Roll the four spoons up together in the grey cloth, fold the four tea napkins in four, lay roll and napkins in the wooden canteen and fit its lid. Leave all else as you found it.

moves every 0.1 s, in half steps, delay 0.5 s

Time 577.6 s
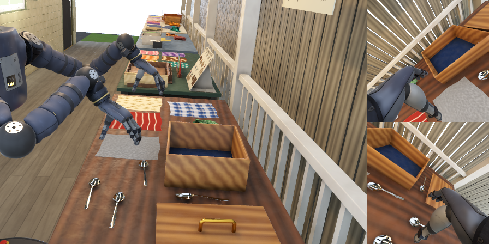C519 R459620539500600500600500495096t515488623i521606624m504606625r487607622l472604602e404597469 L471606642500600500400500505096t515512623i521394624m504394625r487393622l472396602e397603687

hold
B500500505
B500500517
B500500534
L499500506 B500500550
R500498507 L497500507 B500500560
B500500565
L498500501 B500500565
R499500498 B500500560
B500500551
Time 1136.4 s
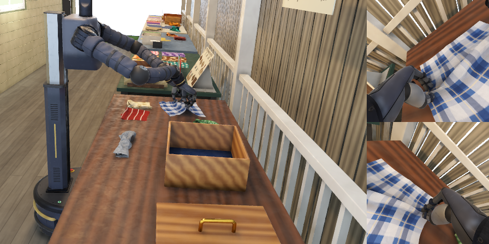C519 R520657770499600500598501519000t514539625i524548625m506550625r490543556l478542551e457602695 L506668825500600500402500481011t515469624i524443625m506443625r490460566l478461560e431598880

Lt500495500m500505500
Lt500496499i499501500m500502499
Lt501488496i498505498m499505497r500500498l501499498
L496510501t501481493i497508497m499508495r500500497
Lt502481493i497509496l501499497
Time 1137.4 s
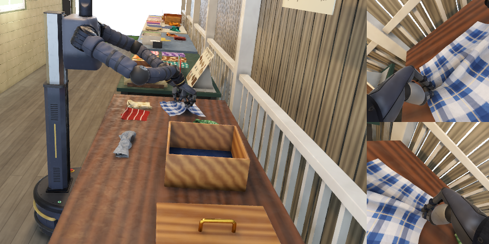C519 R520657770499600500598501519000t514539625i524548625m506550625r490543556l478542551e457602695 L506668825499600500402499481000t515463624i524452625m507450625r490460564l479460558e431597880

Lr500499497l500499498
Ll500499498
Lr500499498l500499498
Lr500499498l500499498
hold
Lr499499499
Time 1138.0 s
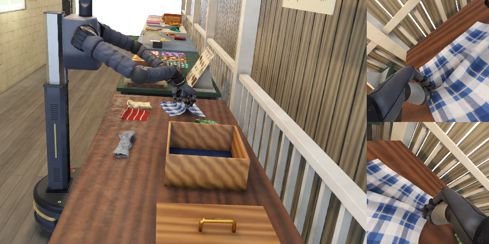C519 R520657770499600500598501519000t514539625i524548625m506550625r490543556l478542551e457602695 L506668825499600500402499481000t515464624i524452625m506450625r490460560l479460554e431597880

Lr499499499
hold
hold
Lr500499500
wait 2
R502498499 L498504504
R502494499 L498498504
R500492500 L498488504500498500500
R500488500500498500500 L500476503
R500486500 L498468501500498500500
R500484497500498500500 L498464501500496500500
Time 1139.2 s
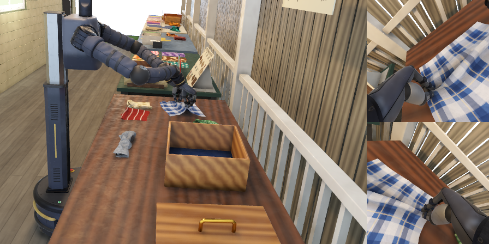C519 R520657770499600500598501519000t514539625i524548625m506550625r490543556l478542551e457602695 L506667825499600500402499481000t515464625i523452625m506451625r490457556l478458551e431597880

R500482497500496500500 L501460502
R500478500 L501456502503498500500
R502474499e505482494 L501454502503498500500
R502472499 L504454502500498500500
R502470499 L507456503e505472507
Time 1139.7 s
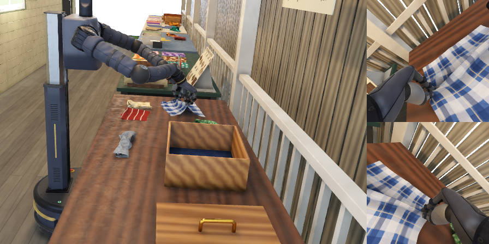C519 R521654770499600500598501520000t514539625i524548625m506550625r490543556l478542551e458601695 L505662825499600499402499480000t515463624i523452625m506451625r490457556l478458551e431596882

R503464500 L508456501
R503460500 L511456502500502500500
R503460500502502499500 L514456502
R506460501 L515456504502502499500
R507462500499502498500 L517458503502504499500
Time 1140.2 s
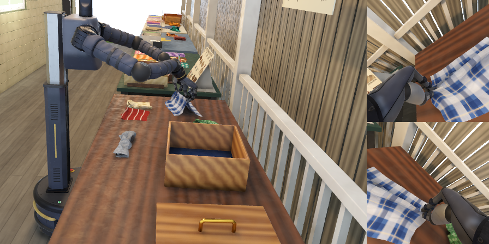C519 R521647770499600500598501521000t514539625i524548625m506550625r490543556l478542551e459597694 L506650826499600500403499478000t515463624i523452625m506451625r490457556l478458551e431591883

R512464503499504498500 L523464505500504500500
R518472504500506500500 L532472507500504500500
R525484504500506500500 L537484508500506500500
R528494505500506500500 L540492508499506498500
R528500505500506500500 L539498506499506498500
